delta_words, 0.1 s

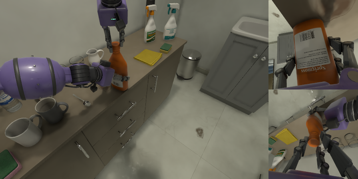R -77 265 514, -5 95 30, -99 0 -17, 33. L -78 449 526, 47 56 68, -82 -1 58, 94. Camera 1318, 0 73 68, 100 0 0

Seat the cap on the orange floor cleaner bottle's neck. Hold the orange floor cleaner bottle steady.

R down 8 away 1 close 33 L away 1 tipaway 0 close 10
